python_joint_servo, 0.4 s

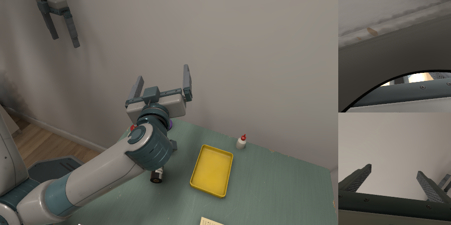R joints -24 28 67 112 115 -75 105, 371 -569 1100, 89 46 -7, -45 83 -33, 128. L joints 134 -8 -140 119 129 -29 82, 441 -23 1037, 0 0 -100, 0 -100 0, 128. Torso joints 789. Camera -24 -827 1426, 61 36 -71, 53 -85 2
right.servo_j([-0.416, 0.483, 1.174, 1.961, 2.005, -1.315, 1.834])
right.gripper.move(0.128)
left.servo_j([2.343, -0.145, -2.447, 2.077, 2.244, -0.509, 1.435])
left.gripper.move(0.128)
torso.move(0.789)

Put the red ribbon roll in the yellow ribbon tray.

right.servo_j([-0.417, 0.485, 1.177, 1.963, 2.005, -1.315, 1.839])
left.servo_j([2.345, -0.143, -2.443, 2.077, 2.248, -0.514, 1.432])
torso.move(0.800)
